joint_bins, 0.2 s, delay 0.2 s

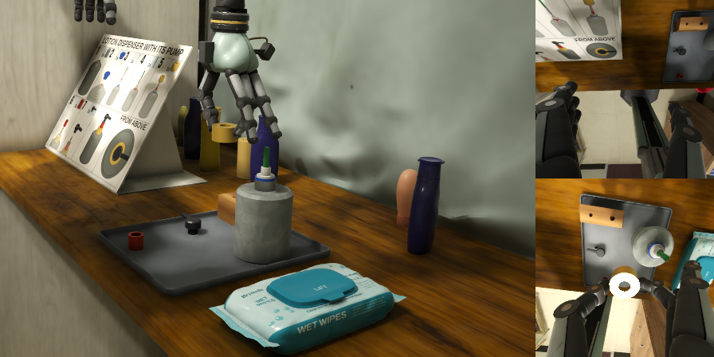R joints 122 18 -128 103 -56 23 -116, 525 -100 216, 0 1 -100, 32 -95 -1, 37, tips 0 -28 145, 23 87 141, 0 26 146, -23 80 144. L joints -27 136 49 125 -73 38 -109, 419 246 373, 0 0 -100, 0 -100 0, 126, tips 0 76 145, 23 -74 147, 0 -74 147, -23 -74 147. Torso joints 797. Base. Camera 93 -951 389, 50 83 -26, 86 -51 5

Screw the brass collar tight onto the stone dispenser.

131 128 115 118 134 135 75 45 128 128 128 128 128 128 128 128 128 128 128 128 128 128 128 128 128 128 128 255 128 128 128 128 128 128 128 128 128 128 128 128 128 128 128 128
